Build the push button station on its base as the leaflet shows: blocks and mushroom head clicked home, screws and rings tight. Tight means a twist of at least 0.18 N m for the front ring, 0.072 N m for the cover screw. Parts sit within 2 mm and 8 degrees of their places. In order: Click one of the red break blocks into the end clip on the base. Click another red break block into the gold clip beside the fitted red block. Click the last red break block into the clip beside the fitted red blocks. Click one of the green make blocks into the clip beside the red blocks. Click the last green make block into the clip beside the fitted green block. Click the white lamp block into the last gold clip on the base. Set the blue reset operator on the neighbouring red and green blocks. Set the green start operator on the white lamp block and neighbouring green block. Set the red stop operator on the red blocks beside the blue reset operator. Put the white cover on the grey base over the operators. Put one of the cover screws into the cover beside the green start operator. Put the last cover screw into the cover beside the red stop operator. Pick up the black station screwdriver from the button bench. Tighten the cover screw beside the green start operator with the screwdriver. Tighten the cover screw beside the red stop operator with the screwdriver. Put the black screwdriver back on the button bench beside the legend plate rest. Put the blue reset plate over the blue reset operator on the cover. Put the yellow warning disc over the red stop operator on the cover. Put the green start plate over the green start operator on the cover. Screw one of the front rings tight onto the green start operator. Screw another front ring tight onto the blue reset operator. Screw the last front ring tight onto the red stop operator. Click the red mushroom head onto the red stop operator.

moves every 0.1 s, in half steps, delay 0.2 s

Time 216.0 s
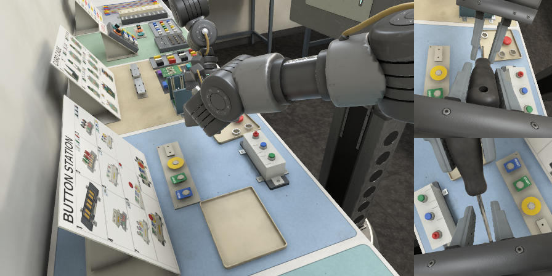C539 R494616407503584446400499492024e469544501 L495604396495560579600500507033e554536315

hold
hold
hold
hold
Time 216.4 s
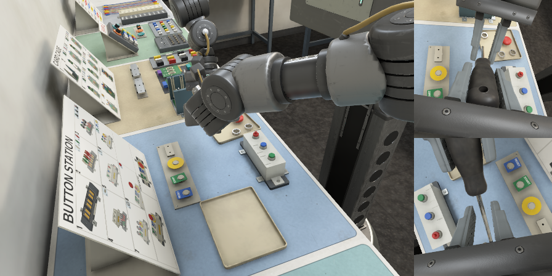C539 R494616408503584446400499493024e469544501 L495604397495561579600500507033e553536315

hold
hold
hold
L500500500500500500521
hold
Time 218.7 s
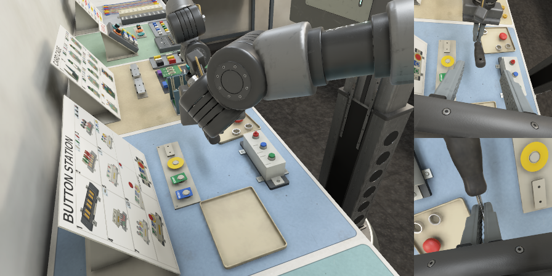C539 R486637430501599487405497469005e470542492 L496590378494561579600500507054e563525308

R480558499504498502500
R492540497
R500522498
R502508500498500500500
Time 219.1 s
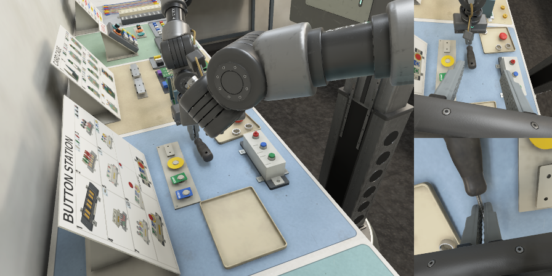C539 R478652435500600501407501463005e472549484 L496590378495561579600500507054e563525308

hold
R500500500
hold
R500500500500500500519 L500502500500500500503
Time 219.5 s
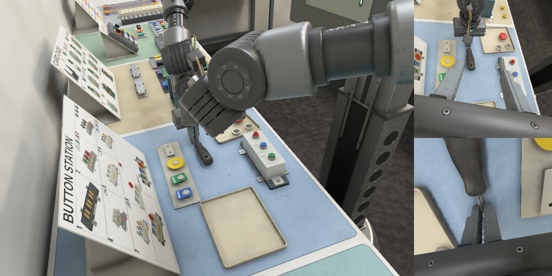C539 R478655434500600501407500462005e473551484 L496590378494561579600500507054e563525308

L494512500494500498500
R500496500 L486526501484498495500
R500484500 L472546502467494492500e453472539
R498466502 L462566503455492491500e434468561
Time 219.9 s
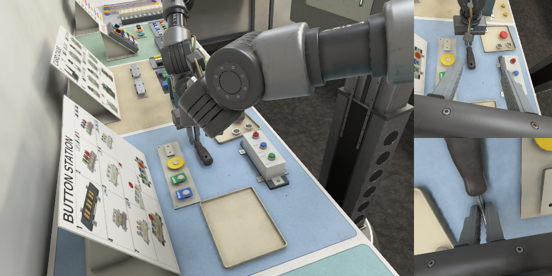C539 R478655434500600501407500462016e473551484 L495591378495563578600499507057e562525309

R498436502 L456578503447490490500
R500410504 L454584501445488490500
R503390508 L452590499443486490500
R507388518 L452596497443486492500
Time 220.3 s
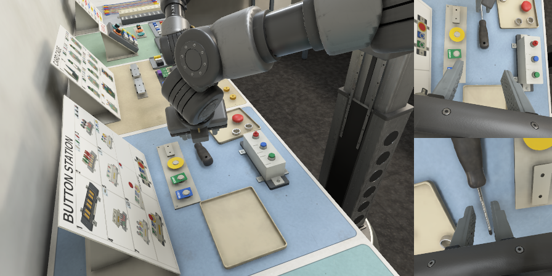C539 R478646434500600500407500462024e472547485 L487605378497584554599495514057e549520320

R511394541e489418549 L456604499445488494500
R514408563e494414561 L458612499448488496500e430564627
R520430583e499422572 L466614500458490497500e452592614
R524456591e502450582 L476608502470492498500e472602592
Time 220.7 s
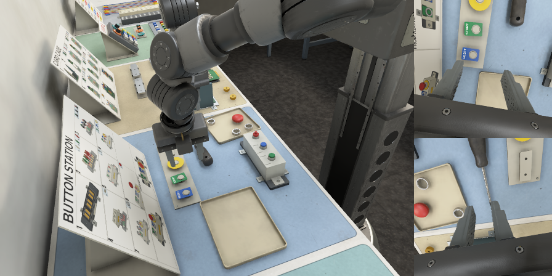C539 R479624440499600500407499462024e469532492 L478625377499598519597496525057e532523342

R521478575e503476570 L490584499484496499500e490584557
R515492549 L498556498492498501500e498556530
R508498524 L500528496
L500512498
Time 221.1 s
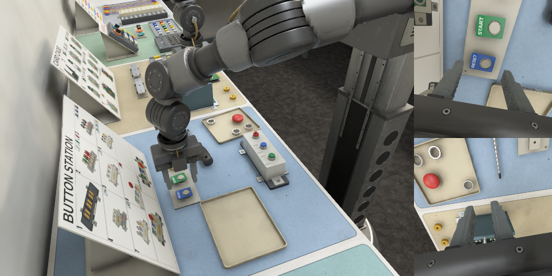C539 R483615456499600500407499462024e469520507 L473644377501600501596499529057e525541361

hold
hold
hold
R502500500 L502510500
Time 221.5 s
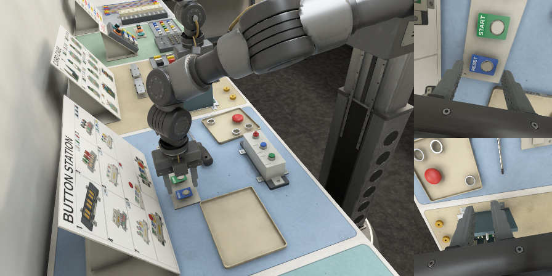C539 R484615458500600501407500462024e469520510 L473647377500600500596500530057e525545363

L502522498
L502528498500498500500
L500526500
hold
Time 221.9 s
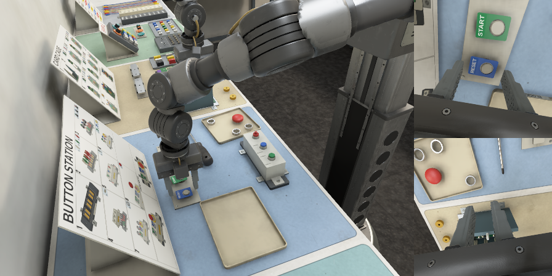C539 R484615458500600501407500462024e469520510 L474650377500600500596500530057e525547364

L500506502
hold
L502500500500500500480
hold
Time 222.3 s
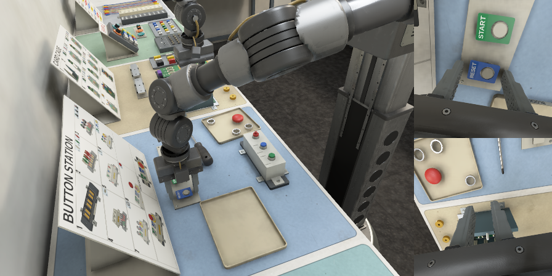C539 R484615458500600501407500462024e469520510 L473652377500600500595500530057e525549365

hold
hold
hold
hold
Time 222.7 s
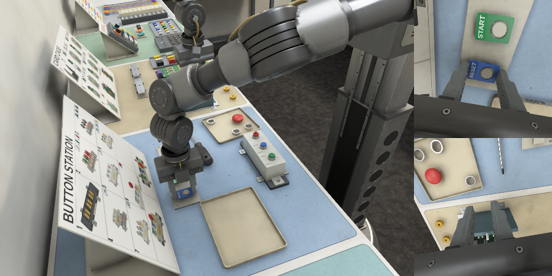C539 R484615458500600501407500462024e469520510 L474652377500600500595500530042e525549365

L500500500500500500494
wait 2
L502482500
L506460502
L525432512e505448450
L552418527e514436433
L581428541e517438433
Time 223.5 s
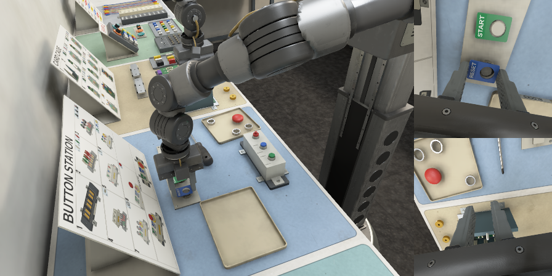C539 R484615458500600501407500462024e469520510 L474649377500600500595500530042e525546363

L604450551e516460445
L616476558e515486459
L618490560e510496475
L620500560
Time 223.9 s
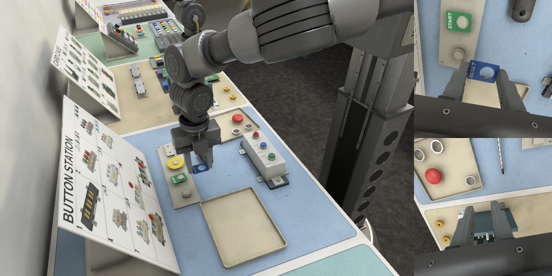C539 R484615458500600501407500462024e469520510 L488635385499600500595501530042e528535350

L618504560500498498500
L610504557
L598506550
L573508535
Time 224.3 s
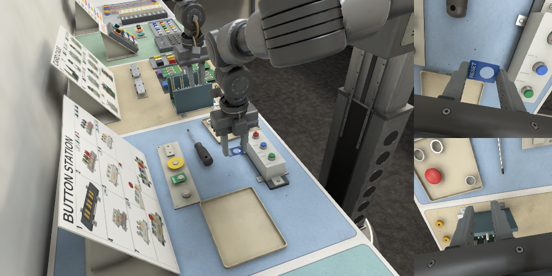C539 R484615458500600501407500462024e469520510 L512634397500600500595501531042e530536347

L550510525
L525508512
hold
hold
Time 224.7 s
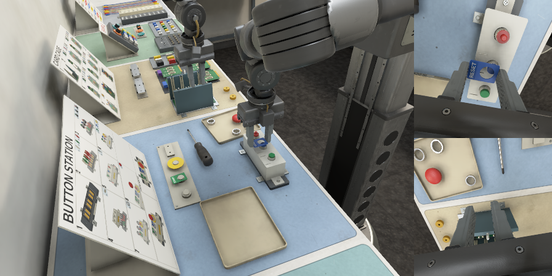C539 R484615458500600501407500462024e469520510 L527635405500600500595500531042e528539351

hold
L500502500
L500508500
L500520500
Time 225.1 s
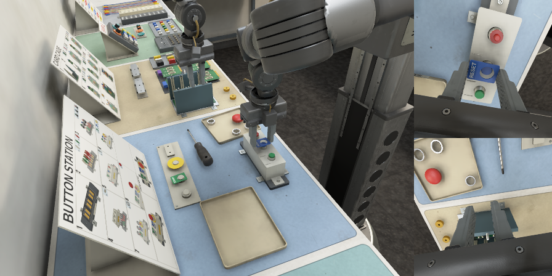C539 R484615458500600501407500462024e469520510 L529636406500600500595500531042e528540352

L500528500
L500522500
hold
hold
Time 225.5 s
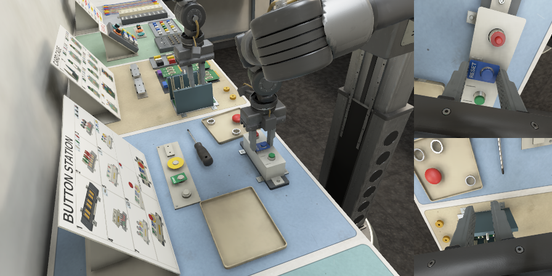C539 R484615458500600501407500462024e469520510 L529640406500600500595500531042e528543352

R493508482500500500540 L500500500502500500515
R483516461500502500500 L500498500
R473528428 L500484500500500500500
R463538400500504500500 L500462496
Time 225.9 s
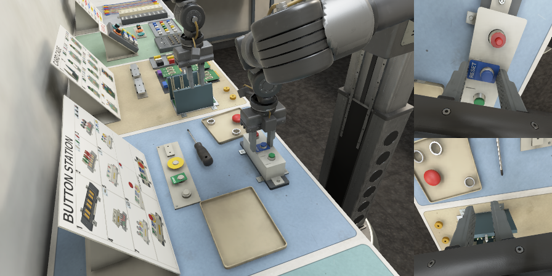C539 R483616456500600500407500462025e469520509 L529641406500600500595500531043e528544352

R458546383498504500500 L499430486
R456548381498506500500 L498408470e508414467
R456552383 L496406442
R456558385500504502500 L494420414
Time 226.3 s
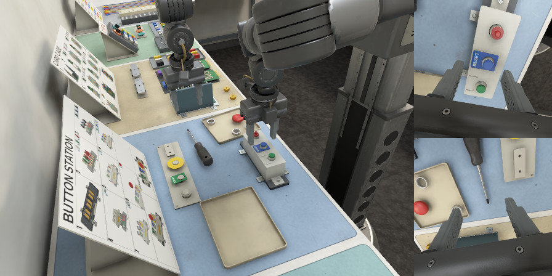C539 R476624436501600500406501465064e469527492 L528631404500600500595500531056e528538350

R461570392500504502500 L493448390
R465578404498504502500 L490472376
R478572437 L491490372
R488556469 L489496374
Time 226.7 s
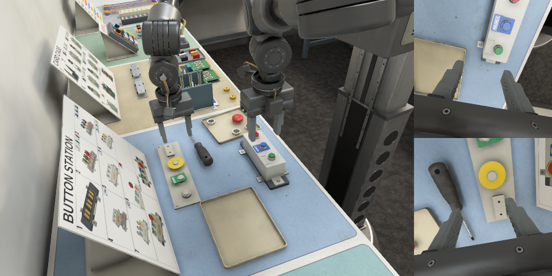C539 R468635416501600501405501467064e476537468 L527617389500600500595500531056e536522335

R494530494 L490498376
R498510500 L490498378e578492433
Re500494498 L492500378e576492445
L492500386
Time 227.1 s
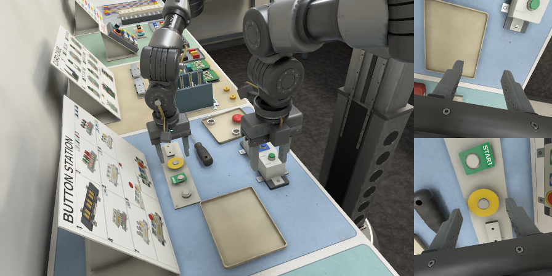C539 R465647407500600500405500468064e483547457 L525615360500600500595500531056e553521316

L494500410
L494500440
L496500474
L498498494
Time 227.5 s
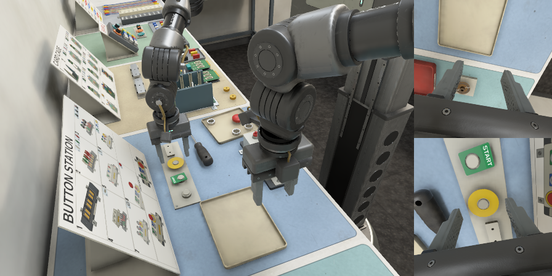C539 R465647407500600500405500468064e483546457 L524616339500600501595500531056e567520306

hold
hold
hold
R500512500
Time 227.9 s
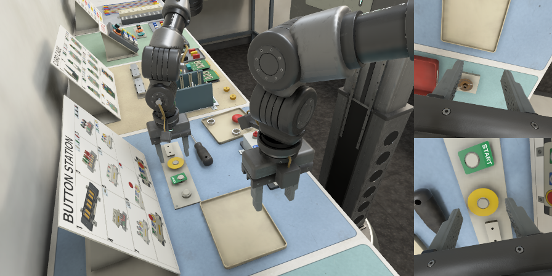C539 R465647407500600500405500468064e483546457 L524615337500600500595500531056e568520305

R500522502
R500530502
R500526500
R500516498
